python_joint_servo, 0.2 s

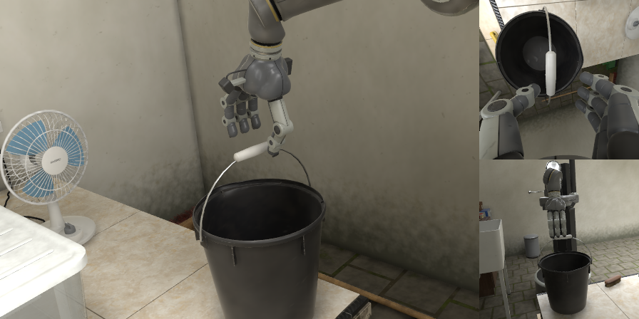R joints -36 71 -11 35 -8 70 -22, 765 459 417, 22 14 -97, 81 52 26, 71, tips 0 -48 176, 30 46 178, 0 46 178, -30 46 178. Torso joints 773. Camera -336 520 832, 92 -1 -39, -6 -99 -11
arm.servo_j([-0.633, 1.238, -0.187, 0.603, -0.140, 1.229, -0.390])
arm.gripper.move(0.071)
arm.move_thumb(0.000, -0.048, 0.176)
arm.move_index(0.030, 0.046, 0.178)
arm.move_middle(0.000, 0.046, 0.178)
arm.move_ring(-0.030, 0.046, 0.178)
torso.move(0.773)

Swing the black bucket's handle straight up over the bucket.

arm.servo_j([-0.636, 1.193, -0.189, 0.632, -0.148, 1.251, -0.400])
arm.gripper.move(0.072)
arm.move_thumb(0.000, -0.049, 0.176)
